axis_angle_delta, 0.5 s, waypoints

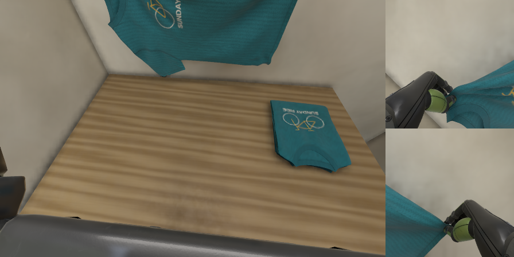R 751 -249 551, 56 -1 -83, 83 7 56, 0, tips 15 39 124, 22 52 126, 2 48 124, -12 47 122, -28 49 110. L 755 353 547, 54 1 -84, -84 1 -54, 0, tips 19 -43 123, 22 -58 127, 1 -51 125, -13 -47 121, -28 -49 109. Base. Head 6 54. Camera 105 7 627, 57 6 -82, 10 -100 0

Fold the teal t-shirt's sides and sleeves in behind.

right position: -0.4 0.0 0.2; rotation: -0.02 -1.00 -0.02 0.2; thumb: 0.7 4.2 -2.6; index: -0.3 -2.7 -1.4; middle: 0.3 -1.0 -0.6; ring: 0.0 0.0 0.0; little: 0.0 0.0 0.0
left position: -0.4 0.0 0.2; rotation: -0.05 -1.00 -0.01 0.2; thumb: 0.2 -3.6 -2.3; index: -0.3 3.1 -1.5; middle: 0.3 1.2 -0.7; ring: 0.0 -0.1 0.1; little: 0.0 0.0 0.0
base: -0.2 0.0 0.0
